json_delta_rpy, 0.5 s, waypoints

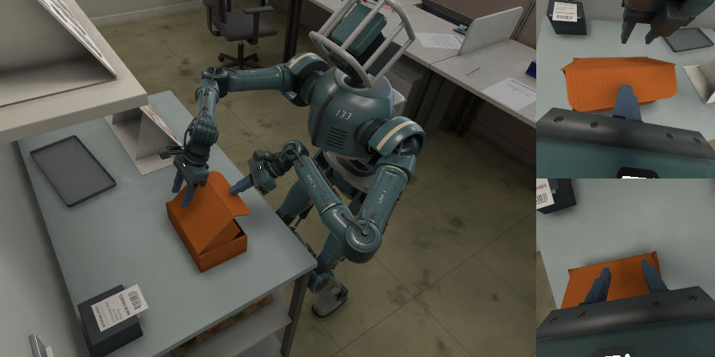R 597 -39 162, 40 0 -92, 0 -100 0, 52. L 459 21 166, 77 -28 -57, -34 -94 0, 0. Base. Camera 854 702 983, -43 -57 -70, -83 55 7

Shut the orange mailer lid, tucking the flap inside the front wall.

{"right": {"position": {"x": 2.9, "y": 43.5, "z": -42.6}, "rotation": {"roll": -0.6, "pitch": 16.7, "yaw": -0.5}, "grip": 0.64}, "left": {"position": {"x": 0.2, "y": 0.2, "z": -0.3}}, "base": {"forward": -0.1, "left": -0.2, "turn_left": 0.0}}
